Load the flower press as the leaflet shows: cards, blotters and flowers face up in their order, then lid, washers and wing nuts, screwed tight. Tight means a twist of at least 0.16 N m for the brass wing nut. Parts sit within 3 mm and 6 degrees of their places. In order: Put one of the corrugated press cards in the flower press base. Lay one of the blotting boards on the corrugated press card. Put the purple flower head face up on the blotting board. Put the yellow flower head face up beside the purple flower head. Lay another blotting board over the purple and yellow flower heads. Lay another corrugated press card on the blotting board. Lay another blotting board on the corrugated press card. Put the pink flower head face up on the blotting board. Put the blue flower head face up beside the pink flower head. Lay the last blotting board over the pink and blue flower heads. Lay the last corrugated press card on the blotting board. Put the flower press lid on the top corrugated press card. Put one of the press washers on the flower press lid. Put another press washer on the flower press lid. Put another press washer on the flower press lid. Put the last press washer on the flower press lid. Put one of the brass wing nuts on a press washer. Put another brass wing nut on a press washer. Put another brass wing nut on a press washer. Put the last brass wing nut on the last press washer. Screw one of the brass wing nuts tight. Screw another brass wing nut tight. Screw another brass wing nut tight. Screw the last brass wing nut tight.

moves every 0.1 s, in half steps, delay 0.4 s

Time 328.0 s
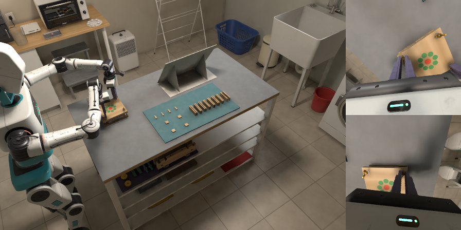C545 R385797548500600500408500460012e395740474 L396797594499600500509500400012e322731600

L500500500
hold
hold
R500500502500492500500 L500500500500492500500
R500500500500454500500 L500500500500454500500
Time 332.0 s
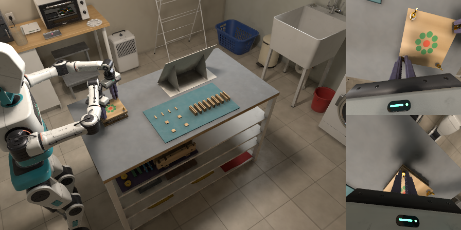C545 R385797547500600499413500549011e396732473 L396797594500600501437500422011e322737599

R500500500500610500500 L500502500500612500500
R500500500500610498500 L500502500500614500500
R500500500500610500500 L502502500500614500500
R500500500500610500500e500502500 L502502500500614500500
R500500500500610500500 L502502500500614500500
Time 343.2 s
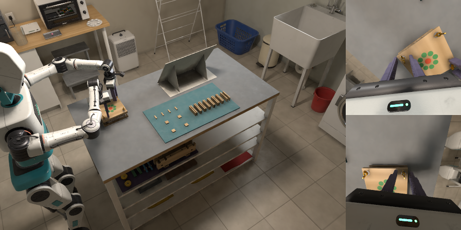C545 R385797547500600500408500460042e395740474 L396798594500600500506500400042e322731600

R500500500500390500500 L500500500500388500500
R500500500500388500500 L500500500500390500500
R500500500500388500500 L500500500500390500500
R500500498500390500500e502488502 L500500500502388500500
R500500498500390500500 L500500500502388500500
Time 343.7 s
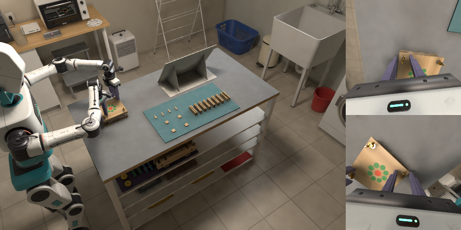C545 R385797548500600500470500405042e395738474 L396797594499600500579500439042e322732600

R500500500500388500500 L500500500500390498500
R500500500500388500500 L500500500500390498500
R500500500500390500500e502488500 L500500500500388500500
R500500500500390500500 L500500500500388500500
R500500500500388500500 L500500500500390500500
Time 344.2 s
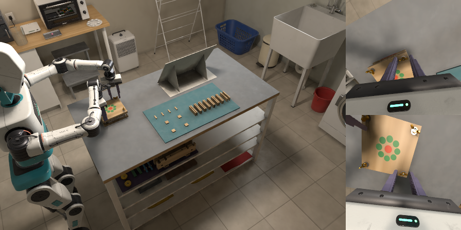C545 R385797547500600500568500426042e396736473 L396797594499600501592500538042e322732600

R500500500500388500500 L500500500500390500500
R500500500500390500500 L500500500502388500500
R500500500500390500500e500490502 L500500500502388500500
R500500500500388498500 L500500500500390498500
R502500500500388498500 L500502500500390498500
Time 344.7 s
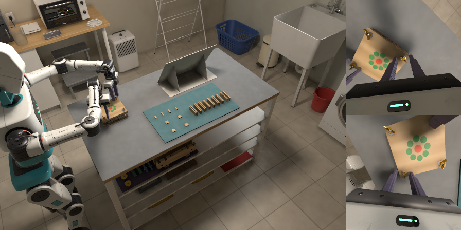C545 R385797547500600500598500522042e396734473 L396797594500600500514500599042e322733600

R500500500500390500500 L500500502500388500500
R500500500500390500500e502490498 L500500500500388500500
R500500500500388500500 L500500500500390500500
R500500500500388500500 L498500500500390500500
R500500502500390502500 L500500500500388500500
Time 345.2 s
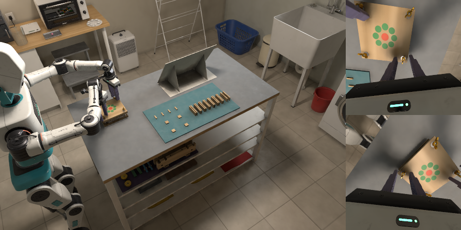C545 R385797547500600500530500596042e396733473 L396798594500600500421500561042e321735600

R500500500500390502500 L500500500500388500500
R500500500500390500500e500492502 L500500500500390500500
R500500500500388500500 L500500500500390500500
R500498500500396500460 L500500500500396500460
R500500500500436500460 L500500500500436500460
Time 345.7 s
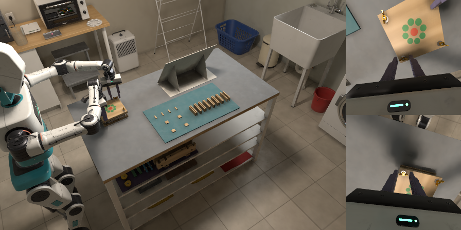C545 R385797547500600500432500574042e396731473 L396798594500600500408500462042e321736600

R500500500500478500460 L500500498500478500460
hold
R500500500500500500461 L500500500500500500465
hold
hold
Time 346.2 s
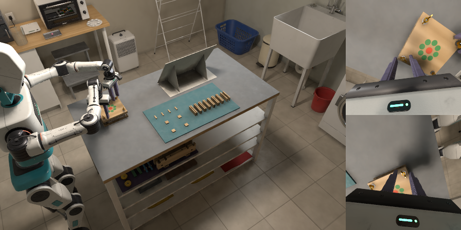C545 R385797547500600500400500502042e396731473 L396797594500600500464500407042e322738600

hold
R500502500500508500500 L500500500500506500500
R500502500500546500500 L500500500500538502500
R500502500500588500500e500498500 L500500500500574502500
R500502500500608500500 L500500500500590500500
R500502500500612500500 L500500500500592500500
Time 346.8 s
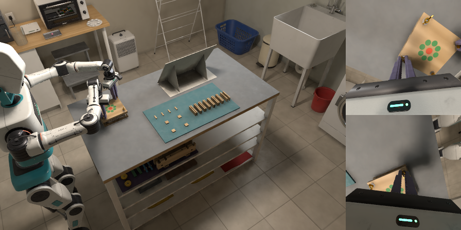C545 R385797548500600500400500502011e396731473 L396797594500600500464500407011e322738600

R500502500500612500500 L500500500500592500500
R500502500500612500500e502500496 L500500500500592500500
R500502500500612500500 L500500500500592500500
R498502500500612498500 L500500500500592500500
R498502500500612498500 L500500500500592500500
